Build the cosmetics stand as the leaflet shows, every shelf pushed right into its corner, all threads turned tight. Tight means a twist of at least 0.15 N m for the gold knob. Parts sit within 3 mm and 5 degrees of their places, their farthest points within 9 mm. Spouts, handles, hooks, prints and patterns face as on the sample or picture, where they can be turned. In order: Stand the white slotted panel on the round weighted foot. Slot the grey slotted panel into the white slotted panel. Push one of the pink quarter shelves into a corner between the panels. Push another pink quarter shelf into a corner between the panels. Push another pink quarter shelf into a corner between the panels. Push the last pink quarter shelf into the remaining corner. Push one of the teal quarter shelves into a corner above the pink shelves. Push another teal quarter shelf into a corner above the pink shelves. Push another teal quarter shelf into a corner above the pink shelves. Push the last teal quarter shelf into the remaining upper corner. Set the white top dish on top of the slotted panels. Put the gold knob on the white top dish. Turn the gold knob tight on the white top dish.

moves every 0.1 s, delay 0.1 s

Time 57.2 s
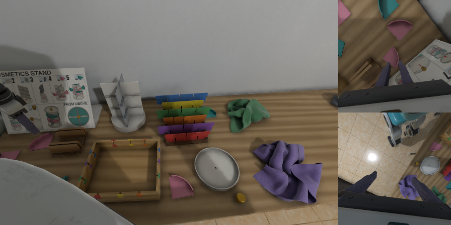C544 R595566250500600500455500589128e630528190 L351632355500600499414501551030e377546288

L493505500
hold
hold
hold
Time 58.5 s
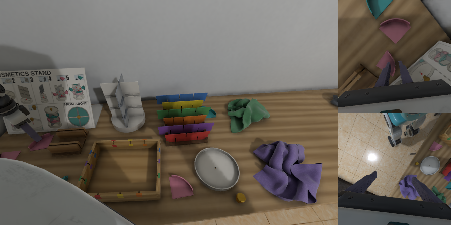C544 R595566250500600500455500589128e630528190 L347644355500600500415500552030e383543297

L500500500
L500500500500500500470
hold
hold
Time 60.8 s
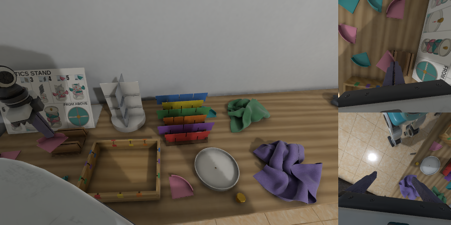C544 R595566250500600500455500589128e630528190 L386621342499600501467499594004e371548268

L551496485499521499500
L551497486499521499500
L550497486499520499500
L548497486499519499500
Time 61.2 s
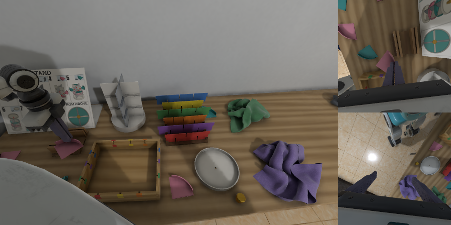C544 R595566250500600500455500589128e630528190 L408619335499600501498499600004e371547270

L542499487499517499500
L535500490499515499500
L524501493499510499500
L514501495500506499500
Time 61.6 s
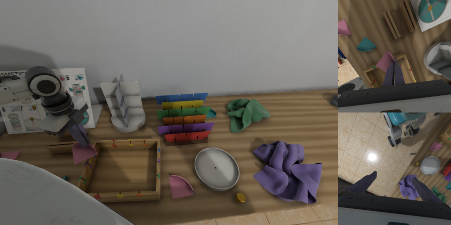C544 R595566250500600500455500589128e630528190 L426619330499600500525500597004e373544278

L507500498
L502500499
L500500500
hold
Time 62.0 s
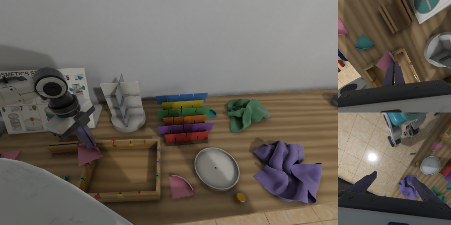C544 R595566250500600500455500589128e630528190 L430619328500600500530500595004e374544280

B500500499
B499500492
B497500478
B495500463
L501500500 B493500450
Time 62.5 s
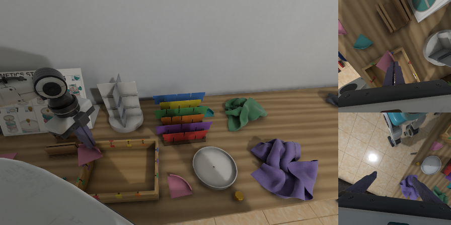C544 R595566250500600500455500589128e630528190 L430619328500600500530500595004e374544279

R501500499 B492501440
B491501434
R500500499 L500499500 B491501431
B491500432
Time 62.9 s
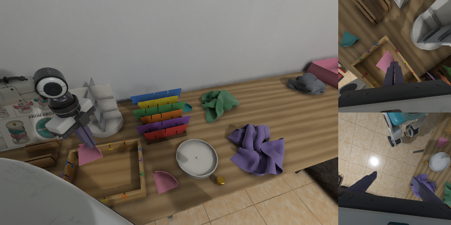C544 R595566250500600500455500589128e630528190 L431619328500600500530500595004e374544280

B492500437
B493500445
B494501456
B496500469
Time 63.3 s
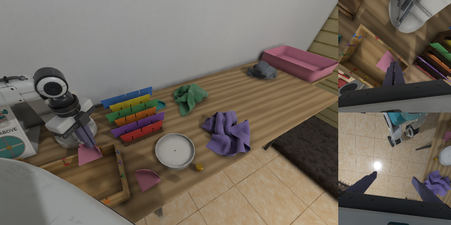C544 R595566250500600500455500589128e630528190 L431619328500600500530500595004e374544280

R499500501 L499501500 B498500484
L499501500e500503498
Le500503499
hold
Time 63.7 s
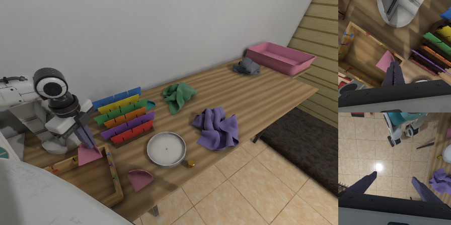C544 R595566250500600500455500589128e630528190 L430619328500600500530500595004e373544280

hold
L499500500
L495499498500498500500
L489498496500496500500
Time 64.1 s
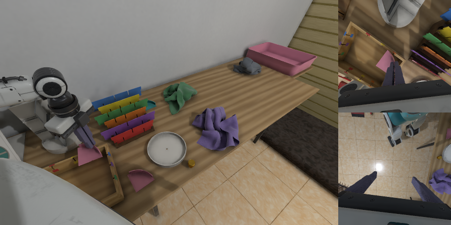C544 R595566250500600500455500589128e630528190 L430619328500600500530500595004e373544279

L478496493500493500500
L467495490500489500500
L458494487500486500500
L452492485500484501500e496511455
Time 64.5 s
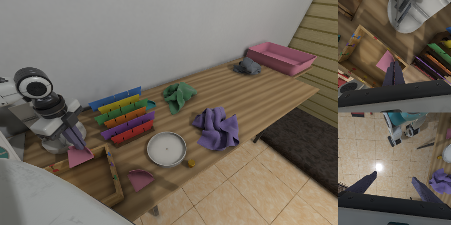C544 R595566250500600500455500589128e630528190 L421617325500600500519500598004e371546269

L450492485500483501500
L450492485499483501500
L450492484499483501500
L450492484500483501500e504504469
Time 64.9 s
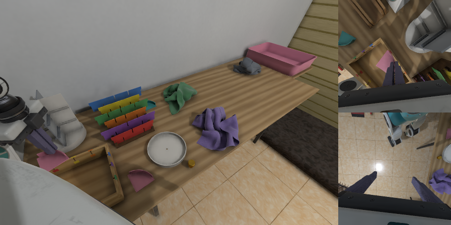C544 R595566250500600500455500589128e630528190 L399614319500600500494500600004e370549250

L450492484500483500500e505505473
L450492485500483500500e504500480
L450492485500483501500e504499483
L450492484500483501500
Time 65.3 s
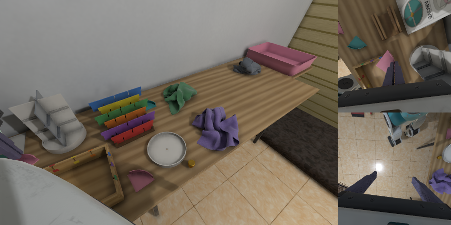C544 R595566250500600500455500589128e630528190 L377610312501600500468500595004e372550237

L450492485500484501500
L450492485499484501500
L454492487500485501500
L460494492500486501500e498497505
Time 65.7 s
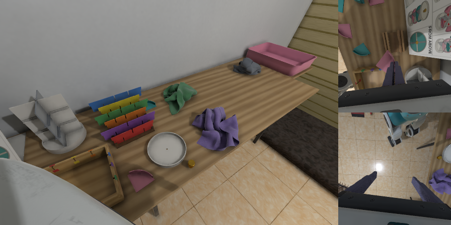C544 R595566250500600500455500589128e630528190 L354607305501600500445501583004e372549233

L471496506500487501500e496500515
L482498523499488501500
L491500538499487501500
L497501548500485501500
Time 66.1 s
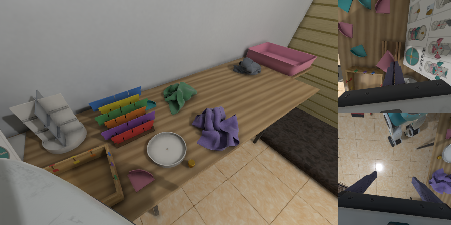C544 R595566250500600500455500589128e630528190 L341605308501600500429501570004e371548240

L500501553501484501500
L500502553500484501500
L499502554500483501500
L499502553501483501500
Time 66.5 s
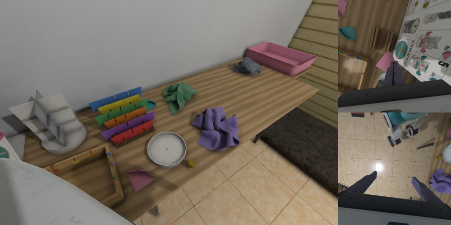C544 R595566250500600500455500589128e630528190 L340605330501600499414501551004e370545262

L499502553501484501500
L500502551500486501500
L507510543500489501500
L516520533501493501500
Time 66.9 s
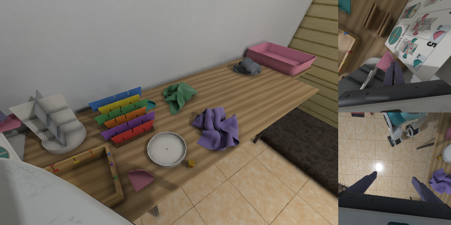C544 R595566250500600500455500589128e630528190 L340606353501600499404501528004e377541288

L520525522501497501500
L522525513
L517519507
L510511503
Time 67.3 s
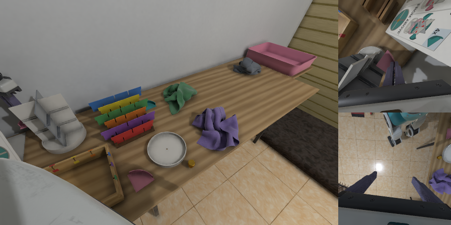C544 R595566250500600500455500589128e630528190 L350617364499600499403499522004e382541297

L505504502
hold
L500500500
hold
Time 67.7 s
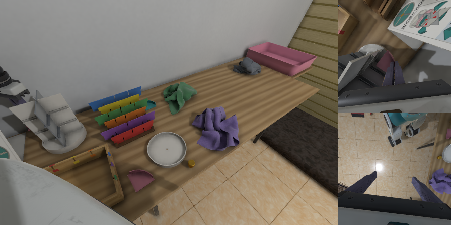C544 R595566250500600500455500589128e630528190 L352619365500600500403500522004e382541297

hold
hold
hold
L499499500
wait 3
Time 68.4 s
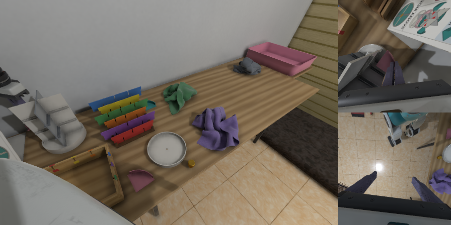C544 R595566250500600500455500589128e630528190 L351619365500600500402500522004e382541297

L508501498500499500500
L514501496501499499500
L512501497
L508502498500500500500
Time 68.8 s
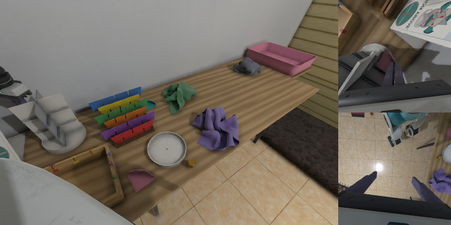C544 R595566250500600500455500589128e630528190 L355619364500600501402500521004e380541294

L505503499500500503500
L504504499501500505500
hold
L503501499
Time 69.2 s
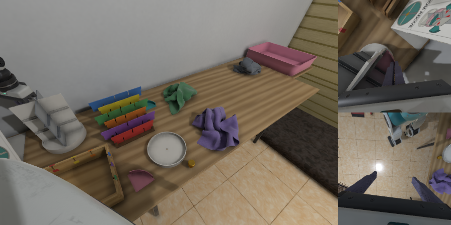C544 R595566250500600500455500589128e630528190 L357620363496600502402495521004e378541290

L503502500500500501500
L505502499
L506502499501500502500
L507502500
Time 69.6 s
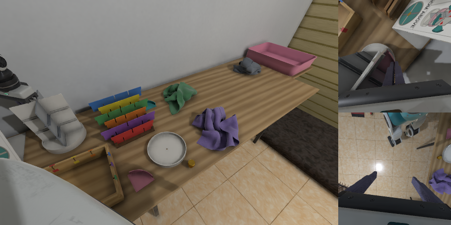C544 R595566250500600500455500589128e630528190 L358620363495600502402494521004e378541290

L508503500500500502500
L509504500
hold
L506504501
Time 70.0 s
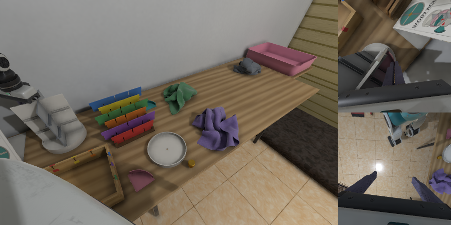C544 R595566250500600500455500589128e630528190 L360620363493600502402493520004e377541288

L502504501499501499500
L499503501499501497500
L497502501499501495500
L497501501499501494500
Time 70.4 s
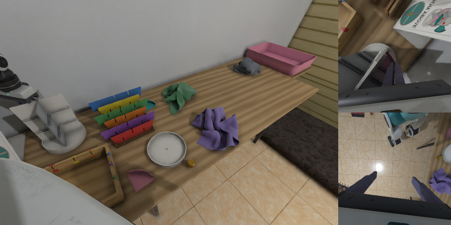C544 R595566250500600500455500589128e630528190 L359620363496600501402496521004e377541289

hold
hold
hold
L499500500500500500518
hold
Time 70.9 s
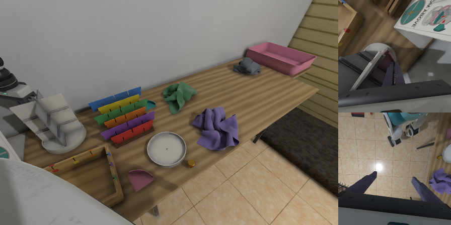C544 R595566250500600500455500589128e630528190 L359620363501600501402500522004e378541291

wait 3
L500500500
hold
hold
L500496500
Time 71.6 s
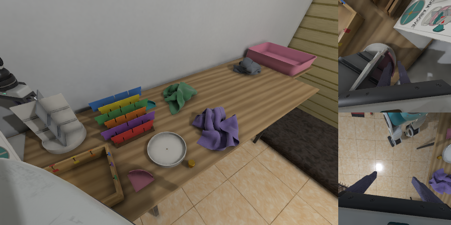C544 R595566250500600500455500589128e630528190 L359620363501600501402500522022e378541291

L500491500
L500482500
L500474500
L500465500
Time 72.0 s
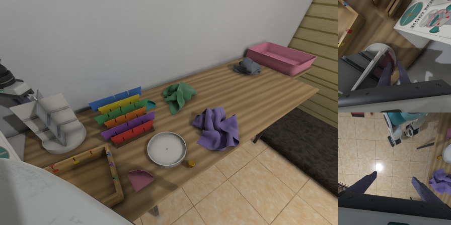C544 R595566250500600500455500589128e630528190 L359616363501600501402500522022e378541290

L500459500
L501456500
L501457501
L500463501
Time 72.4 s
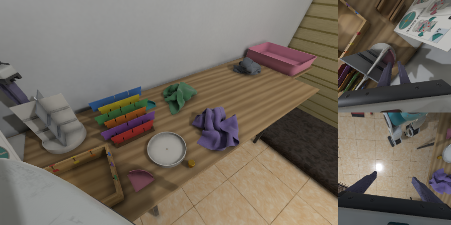C544 R595566250500600500455500589128e630528190 L359598363501600501402500522022e378540290

L500470500
L500479500
L500488500
L501495500
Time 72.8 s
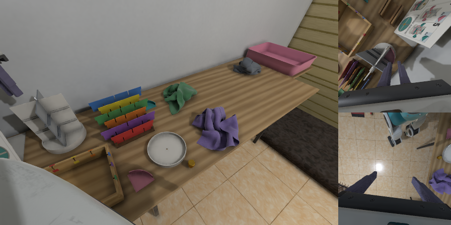C544 R595566250500600500455500589128e630528190 L358585363501600501402501522022e380538293

hold
hold
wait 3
L500501501
hold
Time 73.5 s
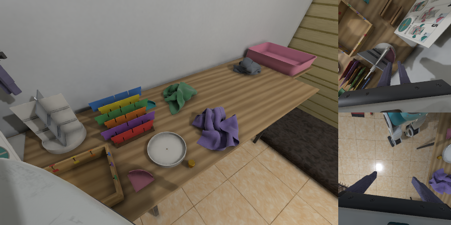C544 R595566250500600500455500589128e630528190 L359583363501600501402500522022e380538294

hold
hold
B500500504
B499500514
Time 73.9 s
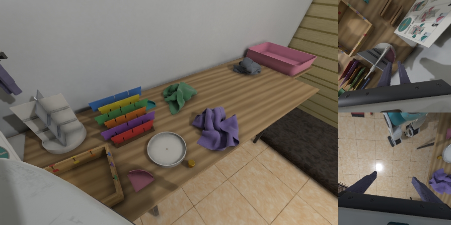C544 R595566250500600500455500589128e630528190 L359584363500600501402500522022e380538294

B497500529
R499500500 L498500498500499500500 B495500543
B494500555
R499500501 L499500499 B493500563
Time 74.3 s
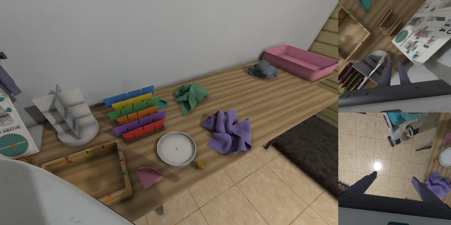C544 R595566250500600500455500589128e629528187 L358584363500600500402500521022e382538297

B493499568
L500500500 B493499570
B493499568
L500500500 B494500563
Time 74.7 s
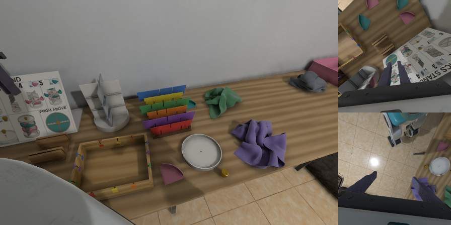C544 R594566250500600500455500589128e629528187 L358584362500600500402500521022e382538297

B495500555
B496500544
L501500501 B497500530
R501500499 B498500515
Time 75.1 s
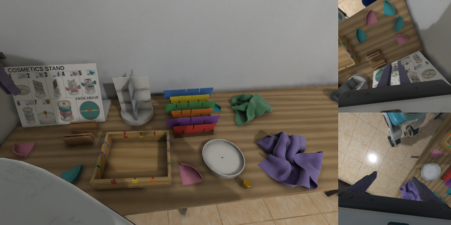C544 R594566250500600500455500589128e630528189 L358584363501600501402501521022e381538295

R501500499 L502500502
hold
hold
hold
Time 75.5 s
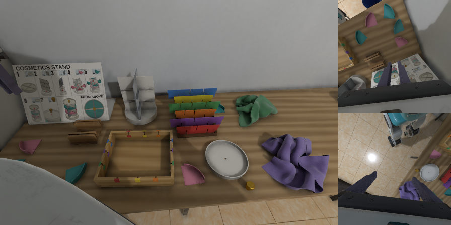C544 R595566250500600500455500589128e630528190 L359584363500600501402500521022e380538294

hold
L498505498500497500500
L496511496500493500503
L491521491500487500500
L486531487500481500507
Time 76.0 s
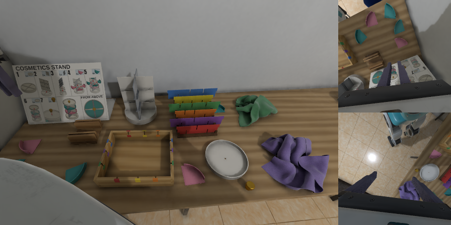C544 R595566250500600500455500589128e630528190 L358586362500600500401500516022e380539293

L483539484500476500500
L481544482500473500500
L480546481500471499500
L480546481501471499500
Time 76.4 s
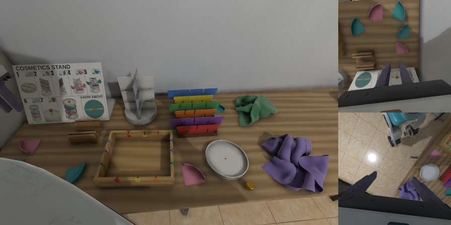C544 R595566250500600500455500589128e630528190 L351603356500600500402500481029e375540285

L480546481501471500500
L480545482500472500500
L483540484500475500500
L486534487500479500500
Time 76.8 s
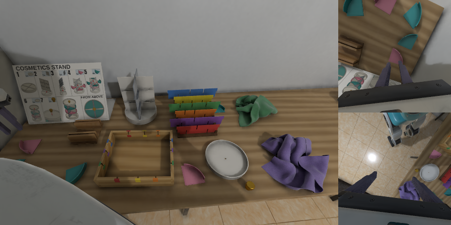C544 R595566250500600500455500589128e630528190 L342624347500600500420500440029e374541281

L490523490500485500500
L493513494500491500500
L497506498500496500500
hold
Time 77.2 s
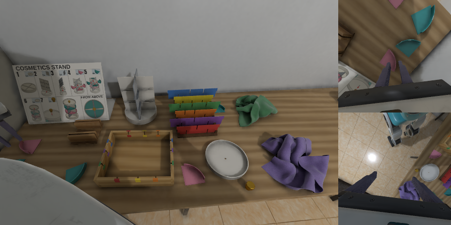C544 R595566250500600500455500589128e630528190 L337635343501600500437500423029e375542283

L500500500
hold
hold
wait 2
L500504499
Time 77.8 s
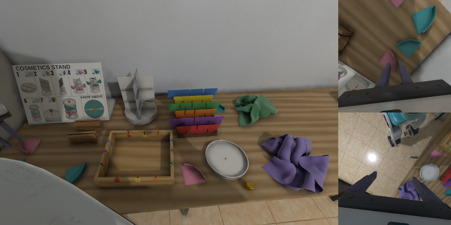C544 R595566250500600500455500589128e630528190 L337635343500600500437500422029e375542283

L500509498
L500515499
L500519500500499501500
L501516500
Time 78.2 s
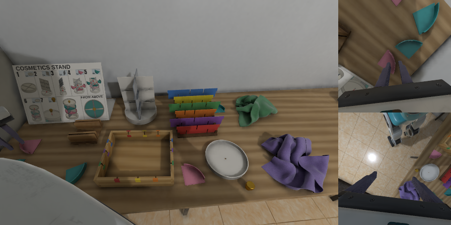C544 R595566250500600500455500589128e630528190 L337640342500600500438500422029e376542285

L500511500
hold
L499502500
hold
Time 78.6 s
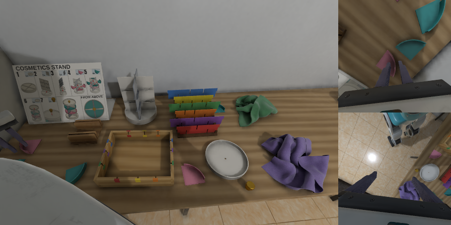C544 R595566250500600500455500589128e630528190 L337644342500600500438500421029e377543288

L500500500500500500471
hold
hold
hold
hold
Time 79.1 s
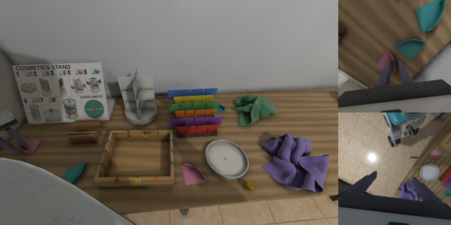C544 R595566250500600500455500589128e630528190 L337644342500600500438500421016e377543288

hold
hold
hold
L500495500
L502488500
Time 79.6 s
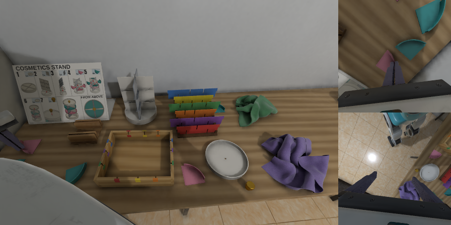C544 R595566250500600500455500589128e630528190 L337644342500600500438500421004e377543288

L507479502500500499500
L513473505
L525472509
L537475514500501500500
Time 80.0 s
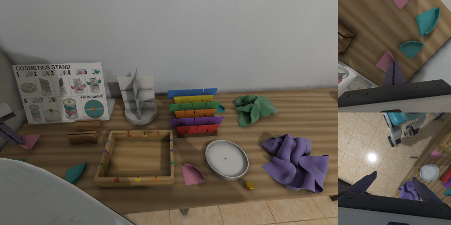C544 R595566250500600500455500589128e630528190 L341634344500600500438500421004e374541282

L544483516
L547491517
L549494518
L550495517500501499500
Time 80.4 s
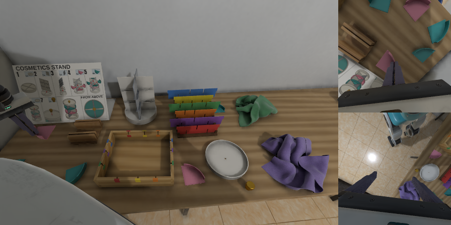C544 R595566250500600500455500589128e630528190 L361627351500600500437500422004e373540279

L550496517
L549496518
L549495517
L549495517500501500500
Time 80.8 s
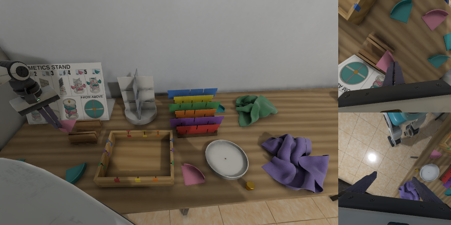C544 R595566250500600500455500589128e630528190 L383625358500600500437500423004e375540284

L549495518
L549495518
L548496517500501499500
L548496517
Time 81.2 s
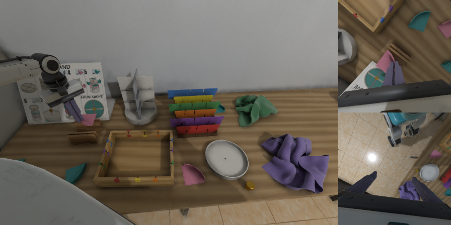C544 R595566250500600500455500589128e630528190 L405623366500600500436500423004e381541294

L549495518e520500528
L549495518e523498529
L548495517
L547496516500501500500
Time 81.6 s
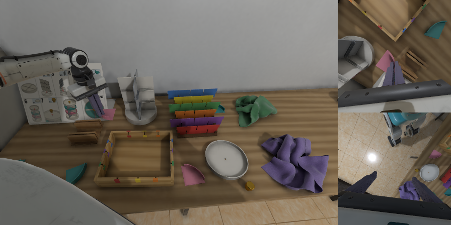C544 R595566250500600500455500589128e630528190 L429621375500600500435500424004e393542310

L542496515
L535497513
L524498509
L514499505
